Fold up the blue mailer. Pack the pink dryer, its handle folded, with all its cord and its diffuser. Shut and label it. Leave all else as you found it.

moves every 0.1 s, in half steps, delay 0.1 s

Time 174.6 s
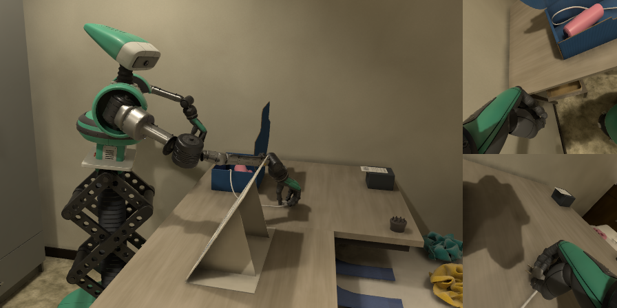C516 R556665660491598517588500548020t515528624i522563626m504562625r487556622l472558609e462603612 L459646800469595497405469489000t513458623i522450626m504450626r488449622l473447609e371570821

R497456495
R485432480t504531488i498480492m500488495
R466426462t503524492i499483494m500490496e474468431
R446426453499498498500t503526491e460466413
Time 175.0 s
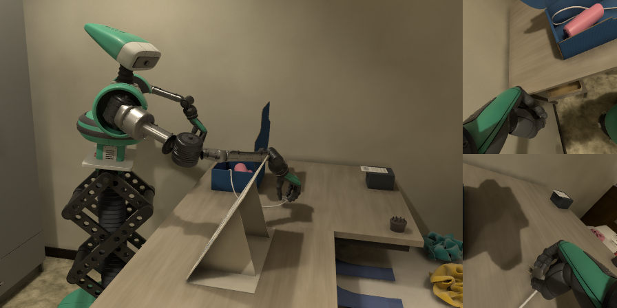C516 R554656658491598517588500548020t515528624i520563626m504563626r487556622l472558609e460599604 L459646800469595497405469490000t513458623i522450626m504450626r488449622l473447609e371570821

R430430457499496496500t503530489i500480493m501489495e447466410
R414438474496492493500t504533487i499479492m501488495
R403442492493488488500t504535485i498478491
R394448504490484483500m500487494
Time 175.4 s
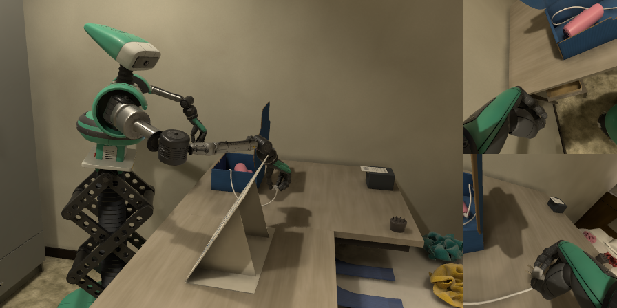C516 R539643651495599514586497551020t515528624i523563626m504563626r487556622l472558609e447592587 L459646800469595497405469489000t513458623i522450626m504450626r488449622l473447609e371570821

R392448511492484483500
R400442520491484485500
R412434529493486486500
R430420548496490491500
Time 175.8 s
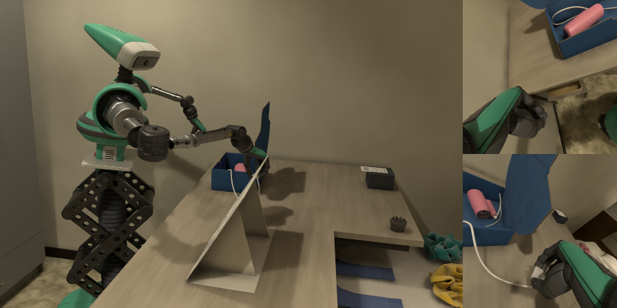C516 R517630655508599507579490561019t515528624i521563626m503562626r487556622l472558609e435586577 L459646800469595497405469489000t513458623i522450626m504450626r488449622l473447609e371570821

R444406564501494496500
R458396576502496499500
R465392580502496499500e550482529
R469392581502496499500e558478538
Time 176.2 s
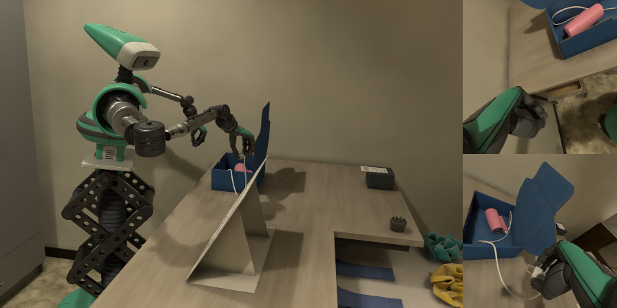C516 R508614667510599508577487563019t515528624i521563626m503562626r487556621l472558609e440583579 L459646800469595497405469489000t513458623i522450626m504450626r488449622l473447609e371570821

R471390579502496499500e564474547
R476388578508498494500
R482388578512502486500t503527490i499482493m502489495
R491388576516506477500t502524492i500483494m501490496
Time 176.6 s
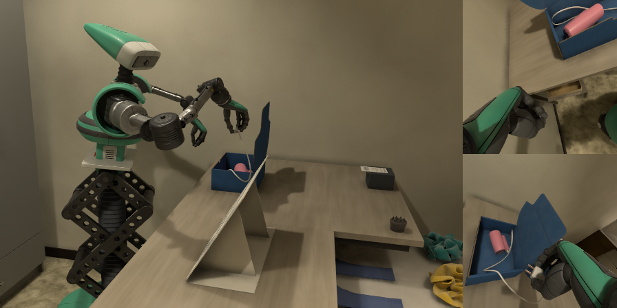C516 R503592683513598511575483564019t515528624i521563626m503562626r487556621l472558609e452578589 L459646800469595497405469489000t513458623i522450626m504450626r488449622l473447609e371570821

R495388575519506474500
R498388574521506474500t502526491
R498388574521506474500t502525492e537458555
R498388574521506474500t503528489i498482493
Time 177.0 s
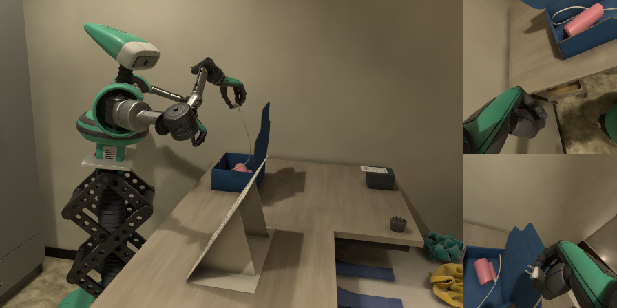C516 R503569698530593522573463557020t514527624i522563626m503562626r487556621l472558609e461571600 L459646800469595497405469489000t513458623i522450626m504450626r488449622l473447609e371570821

R500386574522506472500t504532488i498480492m501488495
R500388574520506472500t504535485i498479491m501487494
R500390574520506472500
R500390574521506474500e517450572
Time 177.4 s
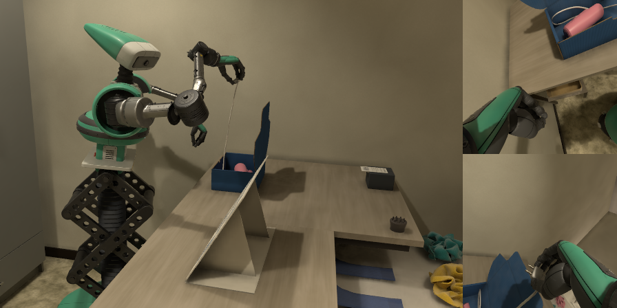C516 R504543716550580533565440547019t514528624i520563626m504562625r487556621l472558609e467562614 L459646800469595497405469489000t513458623i522450626m504450626r488449622l473447609e371570821

R500392574521506474500t504534486e509450568
R499412570520506472500
R500438566519506474500
R503484554509504490500
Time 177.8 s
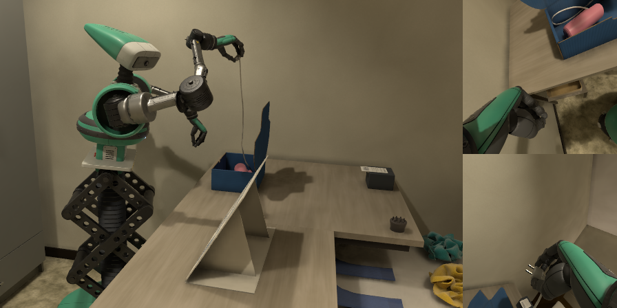C516 R505525729563567540556426537019t514528624i520563626m503562625r487556621l472558609e469554628 L459646800469595497405469489000t513458623i522450626m504450626r488449622l473447609e371570821

R506526543496498507500
R508566533490496516500
R508584527490496516500
R504560516493498511500t503531488i500480493m501488495e505516503
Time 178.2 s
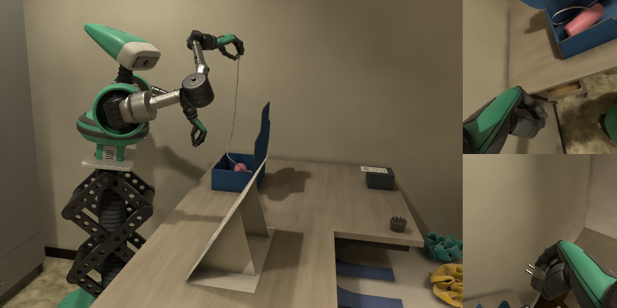C516 R506532737560570539559429538019t514528624i520563626m503562625r487556621l472558609e471556634 L459646800469595497405469489000t513458623i522450626m504450626r488449622l473447609e371570821

R500524506t502524492i500484494m501490496
Rt502526491i500483494
Rt502524492
hold
